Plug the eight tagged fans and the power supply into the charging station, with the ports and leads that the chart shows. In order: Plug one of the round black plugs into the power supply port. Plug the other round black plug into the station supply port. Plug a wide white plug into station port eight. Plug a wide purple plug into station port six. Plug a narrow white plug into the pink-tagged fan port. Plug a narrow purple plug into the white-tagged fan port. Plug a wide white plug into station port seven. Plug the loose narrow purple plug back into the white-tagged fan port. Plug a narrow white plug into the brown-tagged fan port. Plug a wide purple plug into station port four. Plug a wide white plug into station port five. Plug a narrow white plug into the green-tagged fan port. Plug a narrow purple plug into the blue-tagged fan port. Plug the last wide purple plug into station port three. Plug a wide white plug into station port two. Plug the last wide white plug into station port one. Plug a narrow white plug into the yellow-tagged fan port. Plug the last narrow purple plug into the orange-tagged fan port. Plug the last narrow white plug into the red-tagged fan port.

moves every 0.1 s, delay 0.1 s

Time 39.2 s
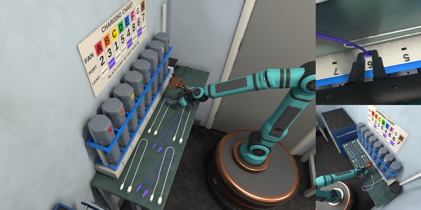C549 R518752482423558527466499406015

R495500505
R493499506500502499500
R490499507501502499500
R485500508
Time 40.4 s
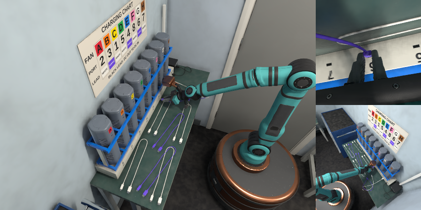C549 R508754488424558529464499407015

R500500500501497499500
R498499500501490499500
R497499501501484499500
R496497501
R497497501500497502500
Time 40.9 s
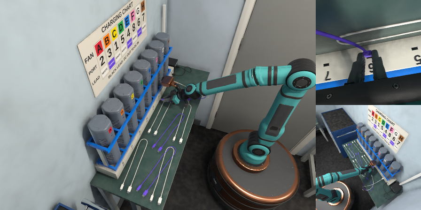C549 R507754488423560523472501404015

R498498501500506501500
R498499501501510500500
R498498501501511500500
R498499502501510500500
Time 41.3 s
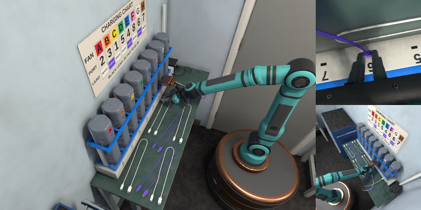C549 R506754489423559525469501405015

R497499501
R496499502
R495498502
R494498503
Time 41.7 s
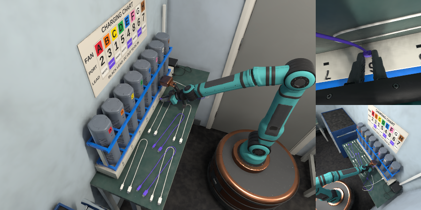C549 R505754489425558531463501407015

R493498503
R492498504
R491498504
R491499504
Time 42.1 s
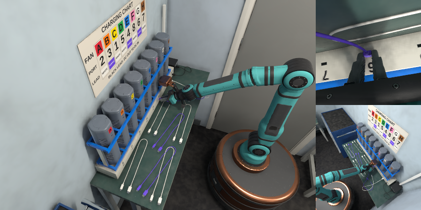C549 R503754490425558531463501407015

R501499500
R501498500
hold
hold
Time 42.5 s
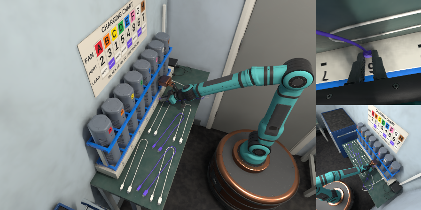C549 R503754490425559531463501407015

hold
hold
R501498500
R502498500
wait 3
R502498500500500500515
R502498500500500500507
hold
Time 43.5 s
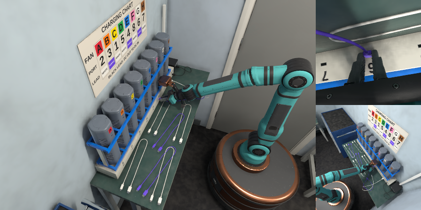C549 R503754490425559531463501407029

hold
R504495499
R510490497500499501500
R517484496501496503500
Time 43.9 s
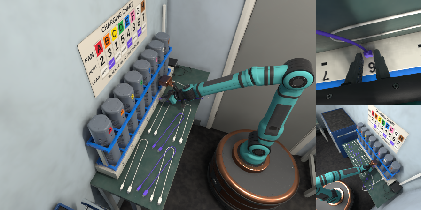C549 R504753490425558531463501407022

R522480497501491504500
R523480500501487503500
R520482503500484502500
R518485507499480499500
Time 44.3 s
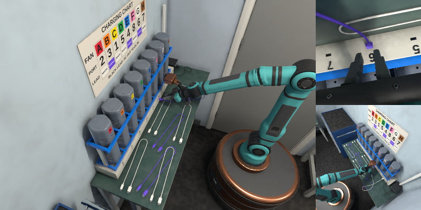C549 R511747489420555523473501404022

R519488511499475496500
R521489515499470494500
R524491518500468493500
R525493519500468495500
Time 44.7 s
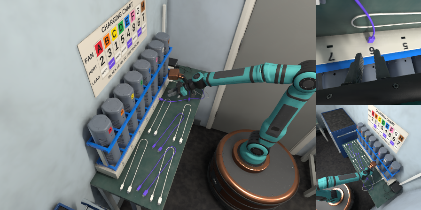C549 R517743492418558501499501400022

R526495520500468496500
R527496520500468498500
R528498520500468498500
R529502519500469498500
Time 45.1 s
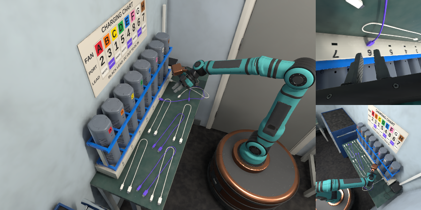C549 R526741499427562471538501407022

R529507517500469498500
R526514513500472498500
R520522508500476499500
R513524502500483499500
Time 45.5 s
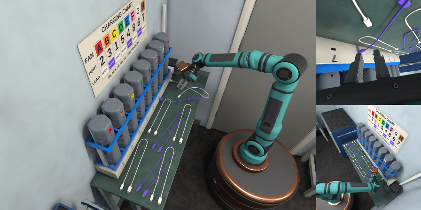C549 R537744506446564445571500430022

R505523498500490499500
R501516496
R499508497
hold
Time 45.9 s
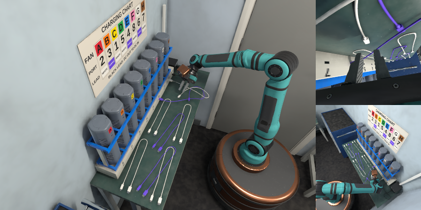C549 R539752506453565439579500439022

hold
R500499499
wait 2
R497505495500499501500
R494512492500498501500
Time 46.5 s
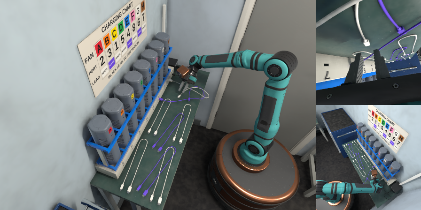C549 R539753505454564439579500439022

R493517490
R493516491
R495511493
R497508494
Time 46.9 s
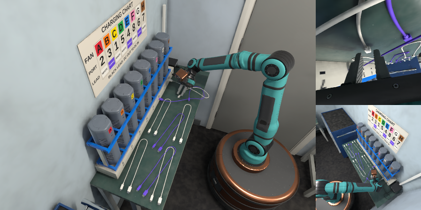C549 R536759502454564438580500440022

hold
hold
hold
R500499499500500500496
hold
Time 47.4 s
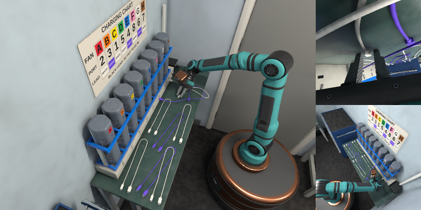C549 R536760502454564438580500440022

R500499499500500500483
hold
hold
hold
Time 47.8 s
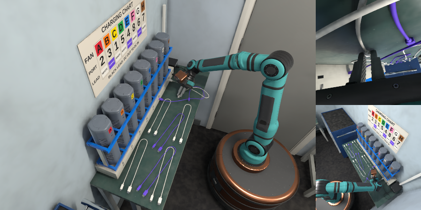C549 R536760502454564438580500440011

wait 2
R500491499
R499482498501502500500
R497466496501507500500
R494454494501512500500
R488443491501519499500
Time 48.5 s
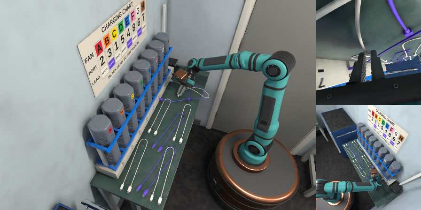C549 R535755501453565440579500438011

R484436489502525499500
R480433486502529499500
R479433485502531499500
R478435484502531499500
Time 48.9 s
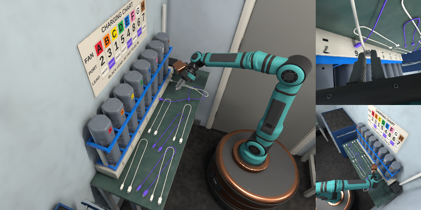C549 R529731497438567459555499417011

R478437484502531499500
R478437484501531500500
R479438484501531500500
R479440485501531501500
